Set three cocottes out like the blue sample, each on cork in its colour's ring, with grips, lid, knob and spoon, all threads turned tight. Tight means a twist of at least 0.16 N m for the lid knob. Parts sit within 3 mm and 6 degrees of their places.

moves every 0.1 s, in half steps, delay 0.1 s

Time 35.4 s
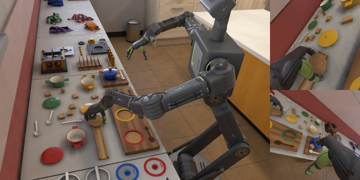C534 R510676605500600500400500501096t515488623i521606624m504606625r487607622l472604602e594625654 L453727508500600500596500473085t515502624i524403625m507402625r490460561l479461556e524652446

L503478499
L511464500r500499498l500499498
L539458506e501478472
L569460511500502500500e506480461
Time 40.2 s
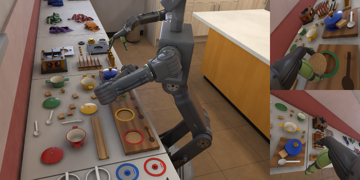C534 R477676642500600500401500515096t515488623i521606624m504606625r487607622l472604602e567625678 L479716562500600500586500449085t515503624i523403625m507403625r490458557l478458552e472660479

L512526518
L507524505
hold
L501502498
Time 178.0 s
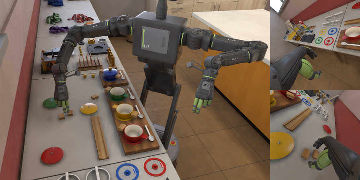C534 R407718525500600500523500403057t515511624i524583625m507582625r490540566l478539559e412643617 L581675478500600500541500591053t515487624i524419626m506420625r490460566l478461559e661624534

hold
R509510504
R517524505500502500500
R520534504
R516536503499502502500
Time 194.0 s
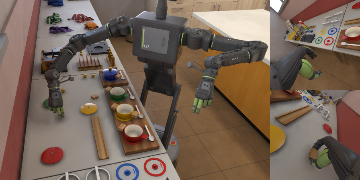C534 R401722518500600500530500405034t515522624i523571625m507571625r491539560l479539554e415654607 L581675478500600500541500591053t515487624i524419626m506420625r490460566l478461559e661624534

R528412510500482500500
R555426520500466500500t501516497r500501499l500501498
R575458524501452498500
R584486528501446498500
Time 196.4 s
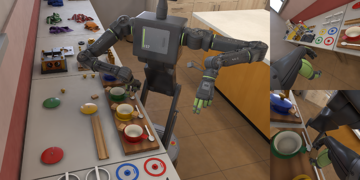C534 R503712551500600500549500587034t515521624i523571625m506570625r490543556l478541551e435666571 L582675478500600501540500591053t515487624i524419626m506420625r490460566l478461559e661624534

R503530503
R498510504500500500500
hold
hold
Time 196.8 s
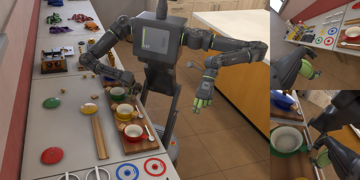C534 R504716552500600500548500588034t515521624i523571625m506570625r490543556l478541551e436668572 L581675478500600500541500591053t515487624i524419626m506420625r490460566l478461559e661624533

hold
hold
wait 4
R497500501
hold
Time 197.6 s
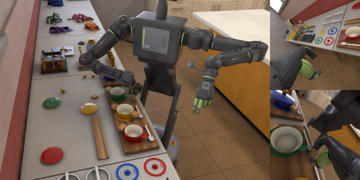C534 R504716552500600500548500587034t515521624i523571625m506570625r490543556l478541551e436668572 L581675478500600500541500591053t515487624i524419626m506420625r490460566l478461559e661624533

hold
hold
R491502509
R484506512
R484504511t500516496i500492499m500491497
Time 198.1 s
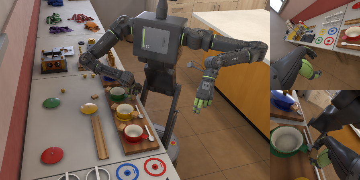C534 R503716552500600500549500587034t515521624i523571625m506570625r490543556l478541551e435668573 L581675478500600501541500591053t515487624i524419626m506420625r490460566l478461559e661624533

R490500507
R493498506499498502500
R492498508
R490498507
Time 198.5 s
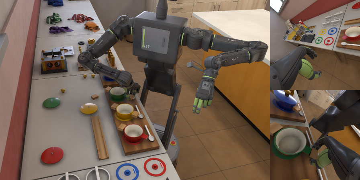C534 R501717553500600500548500588034t514521624i524570626m507570625r490543556l478541551e434667574 L581675478500600500541500591053t515487624i524419626m506420625r490460566l478461559e661624533

R490498507
hold
hold
R499500502
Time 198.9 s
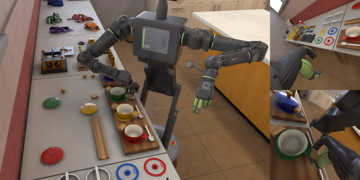C534 R499717554499600500548501588034t514521624i524570626m507570625r490543556l478541551e433667575 L581675478500600500541500591053t515487624i524419626m506420625r490460566l478461559e661624533

hold
hold
Rt502516497
R496498505
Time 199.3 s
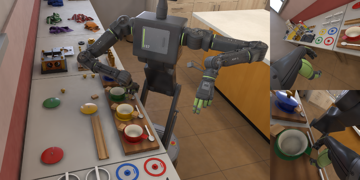C534 R499717554499600500548500588034t514521624i524570626m507570625r490543556l478541551e433667575 L581675478500600500541500591053t515487624i524419626m506420625r490460566l478461559e661624533

R490498509
R484498511
R484500511
R485500509
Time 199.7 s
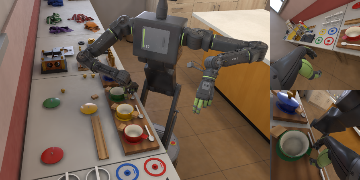C534 R497717556499600500548501588034t515521624i524570626m507570625r490543556l478541551e431666578 L581675478500600501541500591053t515487624i524419626m506420625r490460566l478461559e661624533

R487498510
R490498507
hold
hold
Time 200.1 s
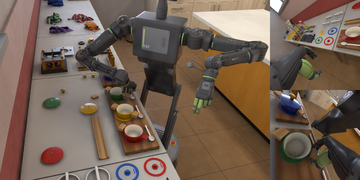C534 R495717557499600500548501588034t515521624i524570626m507570625r490543556l478541551e429666579 L581675478500600500541500591053t515487624i524419626m506420625r490460566l478461559e661624533

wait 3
R498500504
Rt503517496
hold
hold
Rt501508499i499496499m500496499 L481502504t500502500i500498500m500498500
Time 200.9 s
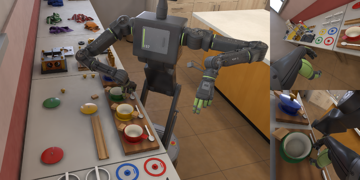C534 R495717557499600500548501588034t515521624i524570626m507570625r490543556l478541551e429666579 L581675478500600500541500591053t515487624i524419626m506420625r490460566l478461559e661624533

Rt499500500i500499500m500500501 L457508507
Rt499498500i500502500m500502500 L429514508m500498500
Rt500496500i500504500m500504500 L408520510
Rt500492500i500511500m500509500r500499502l500499501 L395524510498502499500e425534408
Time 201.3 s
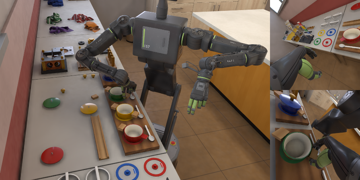C534 R495717557499600500548501588038t515519624i524572626m507572625r490543556l478541551e429666579 L570678479500600501541500591056t515489624i524418626m506418625r490460566l478461559e652630520

R497496501t500494500i500509500m500508500r500497503l501498505 L390524511e411536410
R497480501499504497500t500497500i500505500r500498506l501498505 L388522512498502499500e401538417
R493466501498512499500r500499504l500499502 L387524513
R478464499500528500500l500500504 L387526513
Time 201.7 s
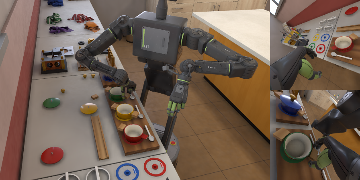C534 R494714557500600500550500587053t515513624i524581626m507580625r490540561l479539555e428664580 L546684480500600500542500591056t515489624i524418626m506417625r490460566l478461559e631638502

R465466495500544500500r500500502 L387526513500502500500
R459470495500554500500l501500504 L387526513
R457470494500558500500r500500502 L387526513497502501500e385524473
R457472494500560500500r500500502 L390524512497502501500
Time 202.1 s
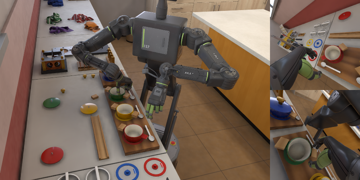C534 R486708555499600500576501565053t515513624i524581626m507580625r490540563l479539559e420658593 L521690483501600500543499590056t515489624i524418626m506417625r490460566l478461559e605646493

R457472494500560500500r500500502 L390524511
R457474494500558500500 L392526511499502502500
R458474492500560500500 L390526511499502502500e393514509
R458474492500560500500 L390526511e394510517
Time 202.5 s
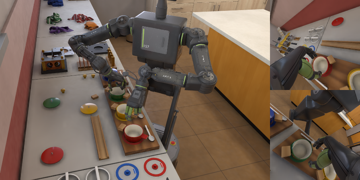C534 R478702554500600500595500530053t515513624i524581626m507580625r491540565l479539560e415653604 L500695484501600500544500590056t515489624i524418626m506417625r490460566l478461559e587649493

R458474492500558500500 L393528509499502502500e396514526
R458476492499558502500 L399538510e404516534
R458474492499560502500 L414546508499502502500e413516538
R458474492500558500500 L444548504
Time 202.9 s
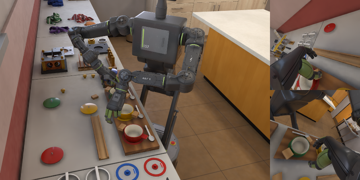C534 R466696552500600500598500480053t515513624i524581626m507580625r491540565l479539560e412641622 L473704487501600500545500589056t515489624i524418626m506417625r490460566l478461559e559653500

R458474492500558500500 L472546503
R460474491499560502500 L493528501
R459474493499560502500
R459474493500558500500
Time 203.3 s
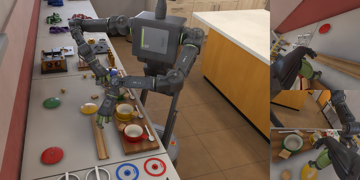C534 R458692550500600500582500443053t515513624i524581626m507580625r491540565l479539560e412634631 L467712487500600500545500589056t515489624i524417626m506417625r490460566l478461559e556656504

R458474492500558500500 L503498499
R458474492499560502500
R458474492499560502500
R458474492500560500500
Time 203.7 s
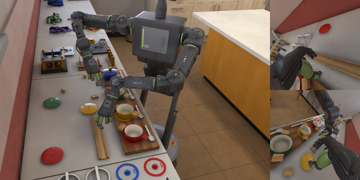C534 R448686548500600500550500413053t515513624i524581626m507580625r491540565l479539560e414626639 L467712487500600500545500589056t515489624i524418626m506417625r490460566l478461559e556656504

R458474492502560501500
R458474492502560501500
R459474493500560500500
R459474493500558500500
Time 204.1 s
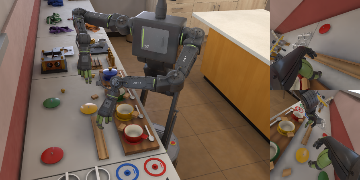C534 R438681546500600500507500400053t515513624i524581626m507580625r491540565l479539560e416622642 L467712487500600500545500589056t515489624i524418626m506417625r490460566l478461559e556656504

R462476492499556502500
R470480493499546502500
R480484496500532500500
R489490500502518501500
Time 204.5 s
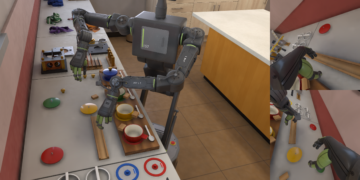C534 R429676544500600500464499407053t515513624i524581626m507580625r491540565l479539560e415624641 L467712487500600500545500589056t515489624i524417626m506417625r490460566l478461559e556656504

hold
hold
hold
hold
R504498500
